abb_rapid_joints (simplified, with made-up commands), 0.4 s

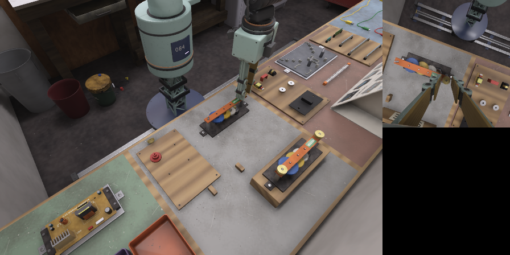R joints 8 34 123 0 23 159, 650 -92 95, 0 0 -100, -22 98 0, 35. Torso joints 167. Camera 1000 -601 648, -49 36 -79, 63 77 -4
MoveAbsJ [8.5,34.0,122.8,0.2,23.3,159.0], v10, fine, tool0;
g_MoveTo 34.5;
Set_torso [166.5];

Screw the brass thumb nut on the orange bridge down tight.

MoveAbsJ [8.5,34.0,122.8,0.0,23.3,121.5], v10, fine, tool0;
